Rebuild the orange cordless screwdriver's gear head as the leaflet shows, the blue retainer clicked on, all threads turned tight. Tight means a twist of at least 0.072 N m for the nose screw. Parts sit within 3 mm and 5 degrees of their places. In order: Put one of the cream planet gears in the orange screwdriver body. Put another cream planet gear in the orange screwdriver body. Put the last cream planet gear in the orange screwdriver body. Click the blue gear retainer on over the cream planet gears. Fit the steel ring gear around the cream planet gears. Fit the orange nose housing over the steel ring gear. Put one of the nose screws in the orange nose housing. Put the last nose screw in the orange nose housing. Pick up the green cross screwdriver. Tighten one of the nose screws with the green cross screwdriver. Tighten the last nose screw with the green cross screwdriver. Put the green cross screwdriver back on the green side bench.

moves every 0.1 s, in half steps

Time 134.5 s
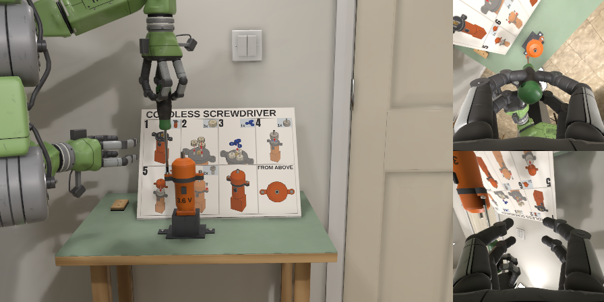C512 R438551506557506582418500557048t518468647i518532647m482532647r482468647e431537384 L463524502500600500563500422010t518516631i518490632m482487631r482510633e393481479

L500494498500442500500
L502496500500410500500
L502496500500392500500
L502498500500390500500e510510504
L502498500500390500500e506500503
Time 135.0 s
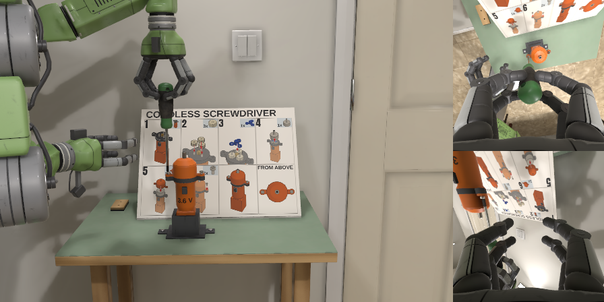C512 R438551506557506582418500557048t518468647i518532647m482532647r482468647e431537384 L464523502500600500599500487010t518516631i518490632m482487631r482510632e395484479

L502498502500390500500e504496503
L499498504500388500500e504496503
L499498504500390500500e503500505
L497498504500390500500e503500505
L497498504500390500500e503500505
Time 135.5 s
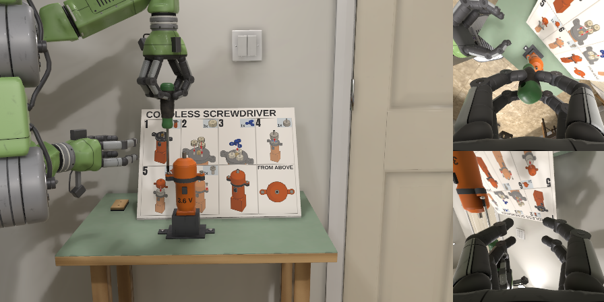C512 R438551506557506582418500557048t518468647i518532647m482532647r482468647e431537384 L465524503500600500565500576010t518516631i518490632m482487631r482510632e395484480

L497498506500388500500e501498504
L495498505500388500500e501496504
L493498503500390500500e499498504
L493498503500390500500e500502502
L493498503500390500500e500502502
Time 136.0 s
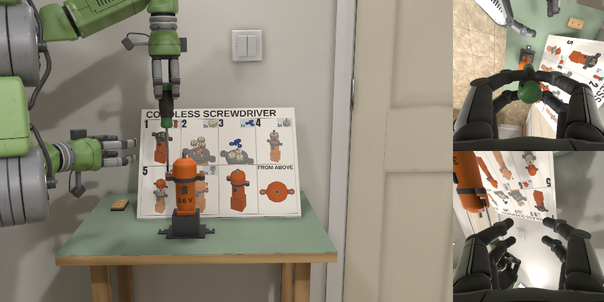C512 R438551506557506582418500557048t518468647i518532647m482532647r482468647e431537384 L465523505500600500472500596010t518516631i518490632m482487631r482510632e395484481

L493498503500390500500e498500502
L492498501500390500500e496498501
L492498499500388500500e496500499
L490500496498388500500e498502500
L492500497498390500500e498502500
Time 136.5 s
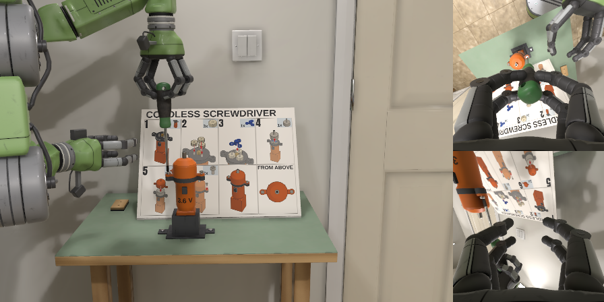C512 R438551506557506582418500557048t518468647i518532647m482532647r482468647e431537384 L463523505500600500404500529010t518516631i518490632m482487631r482510632e394484481

L492498497500390500500e498498500
L493498495500388500500e498498498
Re500500500 L495498495500390500500e496496497
L495500495500398500500
Re500504500 L497500495500432500500e500504500
